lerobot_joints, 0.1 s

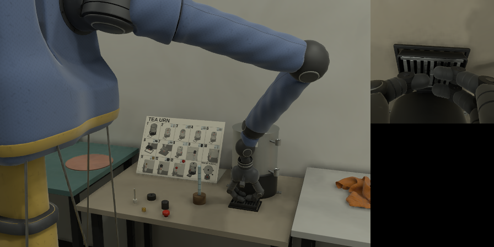R joints 69 49 -114 91 -32 -21 26, 746 -354 28, 29 8 -95, -15 99 4, 4, tips 0 -15 159, 15 11 160, -15 11 160. Torso joints 923. Base. Camera -774 -907 779, 85 46 -26, 48 -88 -1
{"j1.pos": 68.6, "j2.pos": 49.0, "j3.pos": -114.5, "j4.pos": 90.5, "j5.pos": -32.0, "j6.pos": -20.7, "j7.pos": 25.7, "grip.pos": 2, "thumb_x.pos": 0.0, "thumb_y.pos": -15.4, "thumb_z.pos": 158.8, "index_x.pos": 15.2, "index_y.pos": 10.9, "index_z.pos": 160.3, "middle_x.pos": -15.2, "middle_y.pos": 10.7, "middle_z.pos": 160.2, "t1.pos": 923.0, "forward.pos": 0.0, "left.pos": 0.0, "turn_left.pos": 0.0}

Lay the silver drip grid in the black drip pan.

{"j1.pos": 69.1, "j2.pos": 49.7, "j3.pos": -114.2, "j4.pos": 91.8, "j5.pos": -32.8, "j6.pos": -21.1, "j7.pos": 26.0, "grip.pos": 12, "thumb_x.pos": 0.0, "thumb_y.pos": -21.4, "thumb_z.pos": 158.8, "index_x.pos": 15.2, "index_y.pos": 19.5, "index_z.pos": 160.3, "middle_x.pos": -15.2, "middle_y.pos": 19.7, "middle_z.pos": 160.2, "t1.pos": 923.0, "forward.pos": 0.1, "left.pos": 0.0, "turn_left.pos": 0.0}
